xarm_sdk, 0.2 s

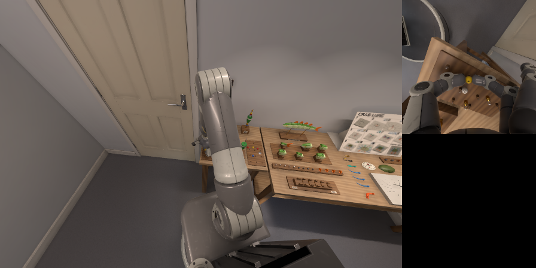R 528 -56 14, 2 0 -100, 100 6 2, 11, tips 0 -19 157, 30 114 165, 0 16 160, -30 114 165. Camera 13 134 871, 61 -18 -77, -29 -96 0
arm.set_servo_cartesian([527.8, -56.0, 13.9, 178.9, 0.2, 93.7])
arm.set_gripper_position(61)
arm.move_thumb(0.0, -18.8, 157.4)
arm.move_index(30.3, 114.1, 165.1)
arm.move_middle(0.0, 15.5, 159.9)
arm.move_ring(-30.3, 114.1, 165.4)

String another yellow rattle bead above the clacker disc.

arm.set_servo_cartesian([527.9, -56.0, 14.4, 178.9, 0.2, 93.7])
arm.set_gripper_position(0)
arm.move_thumb(0.0, -17.7, 156.6)
arm.move_index(30.3, 107.1, 170.1)
arm.move_middle(0.0, 12.3, 158.2)
arm.move_ring(-30.3, 107.3, 169.8)
